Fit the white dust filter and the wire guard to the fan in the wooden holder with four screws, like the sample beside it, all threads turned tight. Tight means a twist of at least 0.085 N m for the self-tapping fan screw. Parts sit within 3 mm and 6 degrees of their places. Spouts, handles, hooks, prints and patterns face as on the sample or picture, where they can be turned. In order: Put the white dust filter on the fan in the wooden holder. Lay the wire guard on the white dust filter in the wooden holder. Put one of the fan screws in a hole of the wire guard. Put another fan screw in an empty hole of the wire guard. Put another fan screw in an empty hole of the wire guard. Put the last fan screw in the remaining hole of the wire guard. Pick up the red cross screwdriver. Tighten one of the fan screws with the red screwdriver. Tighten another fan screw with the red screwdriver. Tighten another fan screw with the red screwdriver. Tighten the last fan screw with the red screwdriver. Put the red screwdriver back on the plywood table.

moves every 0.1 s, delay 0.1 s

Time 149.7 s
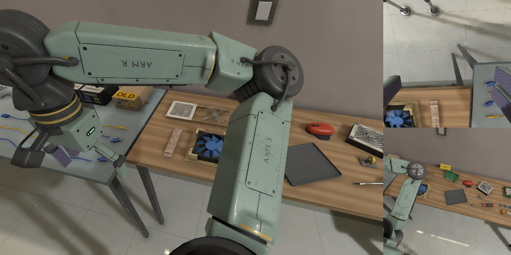C544 R447575300500600500404500528120e532537323 E517545

hold
E490500
E465499
E432499
E403498
E389498
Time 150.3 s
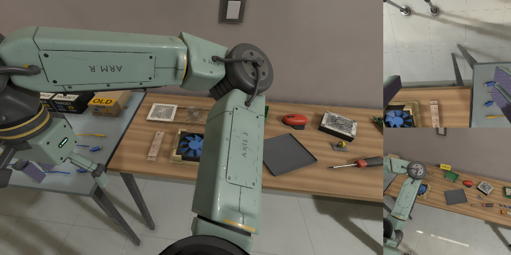C543 R432575286500600500400500505120e509537328 E504544

E394498
E419499
hold
hold
hold
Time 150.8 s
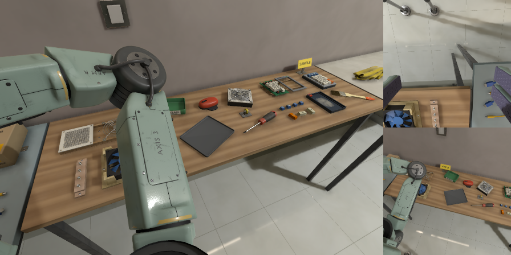C543 R414575255500600500406500465120e469537323 E480544

hold
hold
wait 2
B502499500
B511495500
B525488500
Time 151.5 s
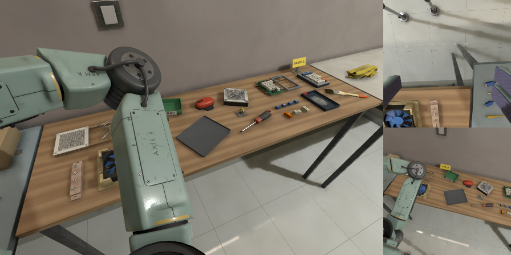C543 R414575255500600500406500465120e468537324 E480544

B539482500
B547478500
B548478499
B544479499
B535483500
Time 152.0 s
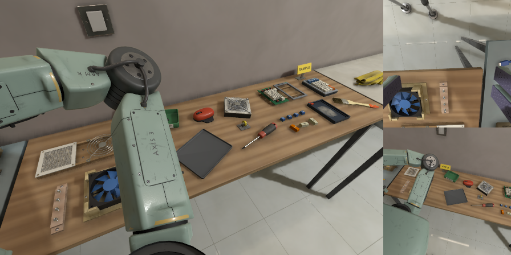C543 R414575254500600500406500465120e468537323 E480544

B523489500
B509496500
hold
hold
hold
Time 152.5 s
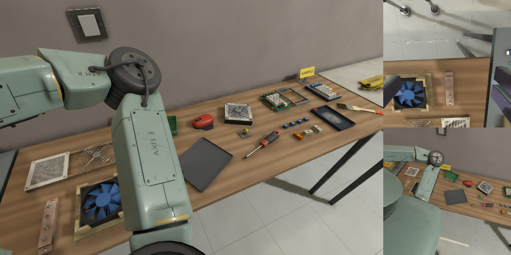C543 R414575254500600500406500465120e468537324 E480544

hold
hold
R501500501
R504504509
R508508519500499500500
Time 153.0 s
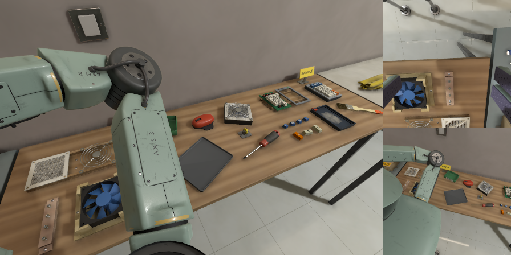C543 R415576256500600500406500465120e469538324 E480544

R512511529
R515513536500499500500e539514512
R518515540500499500500e549510509
R518515540500499500500e550505504
R518515541500498500500e550505501
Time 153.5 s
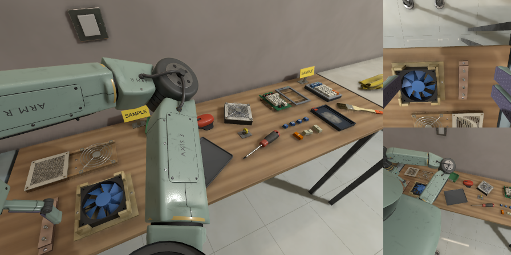C543 R423583275500600499407499463120e491545330 E480544

R517515541e548504498
R516515538501499500500e543502495
R514512533e532507496
R511509525501499500500e522509497
R508507517e516499495
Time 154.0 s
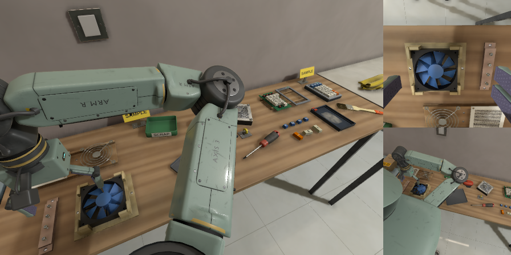C543 R431590294500600500408499460120e512549329 E480544

R504503509
hold
hold
hold
R490504504
R480508510
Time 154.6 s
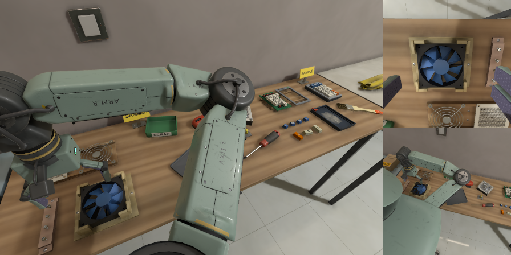C543 R431592297500600500408500460120e513548328 E480544

R471512516
R465515519500500500500
R461517521
R460517522
R460516522
